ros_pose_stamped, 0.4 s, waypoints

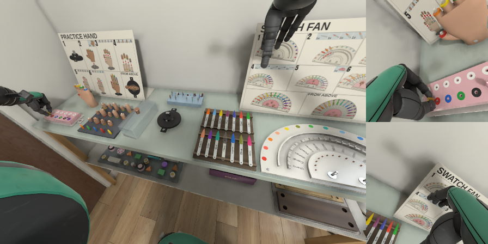R 602 4 257, 0 0 -100, 100 0 0, 96, tips 15 -12 123, 21 106 124, 4 106 125, -13 107 122, -28 104 102. L 340 832 51, -1 19 -98, -88 -46 -8, 0, tips 15 -38 125, 16 -58 126, 7 -44 69, -10 -41 62, -21 -40 56. Camera 182 37 402, 61 35 -71, 40 -91 -10
right_pose: {position: {x: 0.6017, y: 0.0040, z: 0.2567}, orientation: {x: -0.707, y: -0.707, z: 0.000, w: 0.000}}
right_gripper: {position: 0.0960}
right_thumb: {thumb_x: 0.0150, thumb_y: -0.0120, thumb_z: 0.1231}
right_index: {index_x: 0.0211, index_y: 0.1056, index_z: 0.1242}
right_middle: {middle_x: 0.0040, middle_y: 0.1063, middle_z: 0.1253}
right_ring: {ring_x: -0.0125, ring_y: 0.1067, ring_z: 0.1216}
right_little: {little_x: -0.0281, little_y: 0.1043, little_z: 0.1022}
left_pose: {position: {x: 0.3405, y: 0.8318, z: 0.0509}, orientation: {x: -0.853, y: 0.513, z: 0.052, w: 0.079}}
left_gripper: {position: 0.0000}
left_thumb: {thumb_x: 0.0150, thumb_y: -0.0375, thumb_z: 0.1249}
left_index: {index_x: 0.0162, index_y: -0.0577, index_z: 0.1259}
left_middle: {middle_x: 0.0065, middle_y: -0.0436, middle_z: 0.0693}
left_ring: {ring_x: -0.0096, ring_y: -0.0412, ring_z: 0.0618}
left_little: {little_x: -0.0212, little_y: -0.0401, little_z: 0.0558}

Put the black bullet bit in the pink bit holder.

right_pose: {position: {x: 0.6017, y: 0.0039, z: 0.2567}, orientation: {x: -0.708, y: -0.707, z: 0.000, w: 0.000}}
left_pose: {position: {x: 0.3405, y: 0.8318, z: 0.0507}, orientation: {x: -0.853, y: 0.513, z: 0.052, w: 0.079}}
left_gripper: {position: 0.0055}
left_thumb: {thumb_x: 0.0149, thumb_y: -0.0321, thumb_z: 0.1248}
left_index: {index_x: 0.0152, index_y: -0.0613, index_z: 0.1259}
left_middle: {middle_x: 0.0065, middle_y: -0.0436, middle_z: 0.0713}
left_ring: {ring_x: -0.0096, ring_y: -0.0412, ring_z: 0.0638}
left_little: {little_x: -0.0212, little_y: -0.0401, little_z: 0.0578}
